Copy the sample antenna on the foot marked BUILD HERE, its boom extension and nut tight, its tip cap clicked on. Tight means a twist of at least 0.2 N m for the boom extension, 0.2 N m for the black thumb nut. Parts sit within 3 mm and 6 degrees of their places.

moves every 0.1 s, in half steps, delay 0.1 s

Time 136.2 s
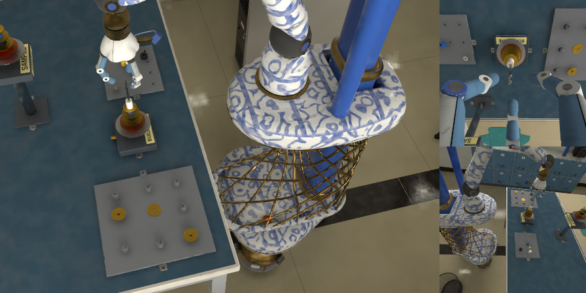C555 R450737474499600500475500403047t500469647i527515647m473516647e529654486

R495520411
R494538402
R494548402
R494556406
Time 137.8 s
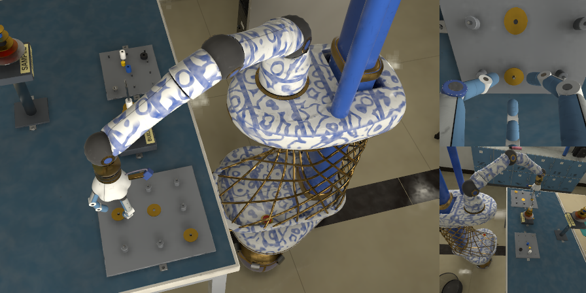C555 R447788409500600501475501403047t500469647i527515647m473516647e510693448

R498508499
hold
hold
R499512502
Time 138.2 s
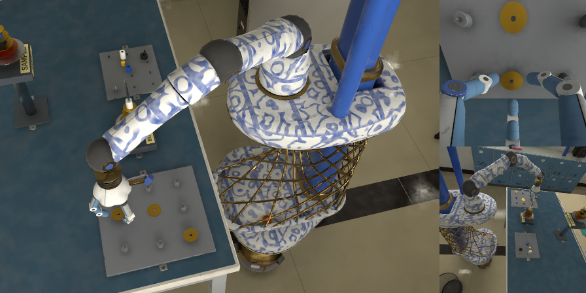C555 R446791408500600500475500403047t500469647i527515647m473516647e509695447

R499524502
R499526502
R499520502
hold
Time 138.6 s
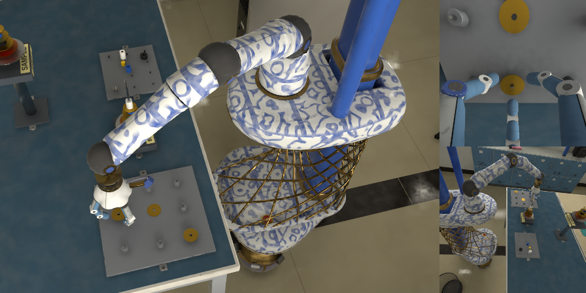C555 R446795408500600500475500403047t500469647i527515647m473516647e508697447

R500502500
Rt500503500i498499500m503499500
Rt500505500i496498500m505497500
Rt500505500i496498500
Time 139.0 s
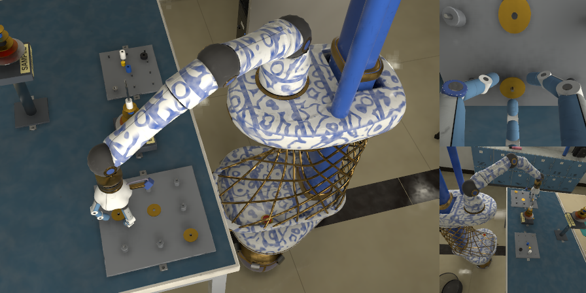C555 R446797408500600500475500403047t500469647i527515647m473516647e508698447

Rt500505500i496498500m505497500
Rt500505500i496498500m505497500
Rt500501500i496498500m501500500
Rt500503499i496498499m504498498
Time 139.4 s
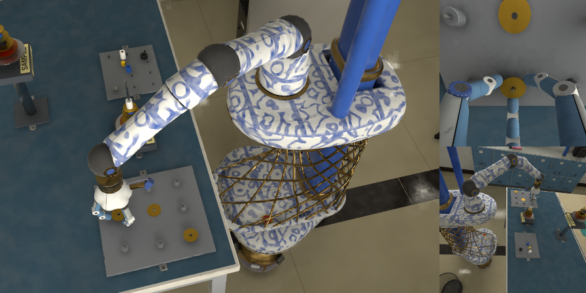C555 R446797408500600500475500403035t500475647i523513647m478513647e508698447

Rt500504498i496498498m505497497
hold
hold
Rt500503499
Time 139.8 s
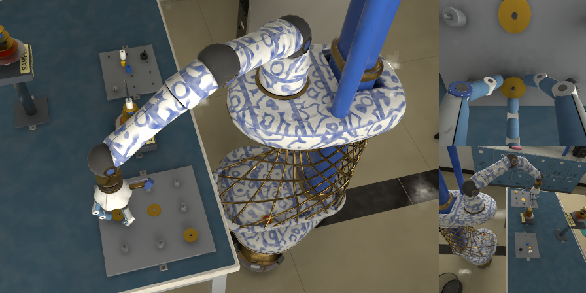C555 R446797408500600500475500403034t500475647i523513647m478512647e508698447

Rm504498499
hold
R500498500
R500488500
R500474500
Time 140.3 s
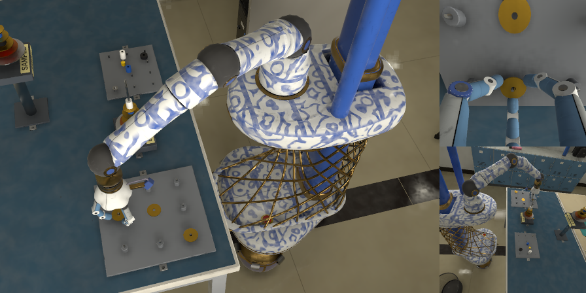C555 R446797408500600500475500403034t500476647i522513646m478512647e508698447

R501458503
R499442506
R500424515
R502408525
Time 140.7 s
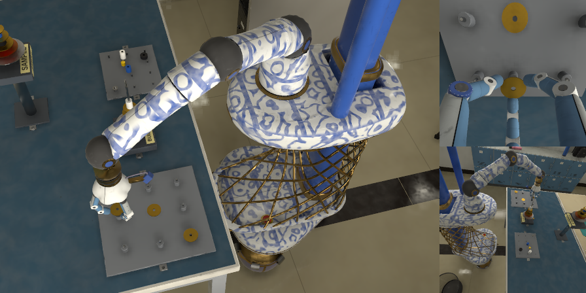C555 R446788409500600500475500403034t500476647i523513646m478512647e510693449

R504402536
R503404549e523442532
R503410558
R503416564
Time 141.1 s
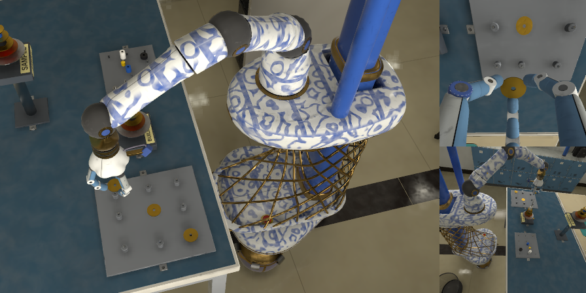C555 R447768417499600500475499403034t500476647i522513646m478512647e514680455

R504420573
R504426578
R504430582
R505436585
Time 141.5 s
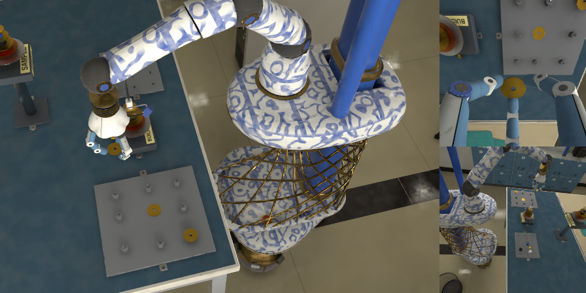C555 R447752430499600499475499403034t500476647i522513646m478512647e519667466

R505440589
R504446593
R505452596
R506456598e522474540
